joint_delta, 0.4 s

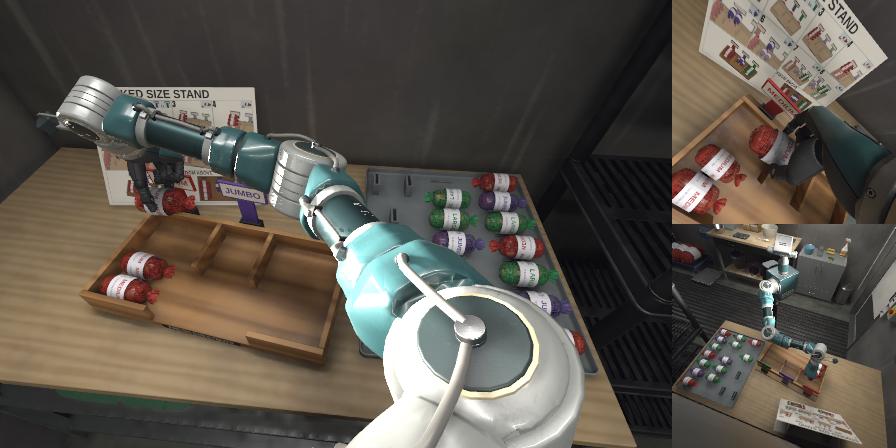R joints 69 34 -55 66 43 -101 79, 668 -266 1008, -15 23 -96, 48 -83 -28, 32, tips 15 15 124, 15 79 126, 6 45 63, -10 43 56, -22 42 51. Torso joints 753. Base. Head -55 48. Camera 100 -69 1472, 38 -55 -75, -82 -57 0

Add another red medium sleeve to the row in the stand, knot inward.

R499396468338469571568485t501518497i502482497m500500500r500500500l500500500 E500500
